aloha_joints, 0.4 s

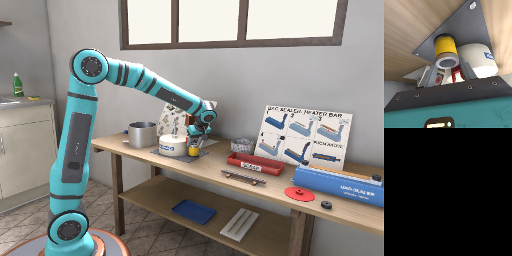R joints 7 7 109 35 67 -103, 705 44 73, 8 52 -85, -99 15 0, 53. Base. Camera -78 -969 470, 59 77 -24, 80 -60 2
[0.116, 0.119, 1.906, 0.612, 1.169, -1.799, 0.48, 0.000, 0.000, 0.000]

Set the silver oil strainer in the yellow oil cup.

[0.116, 0.121, 1.911, 0.614, 1.163, -1.803, 0.39, 0.000, 0.000, 0.000]
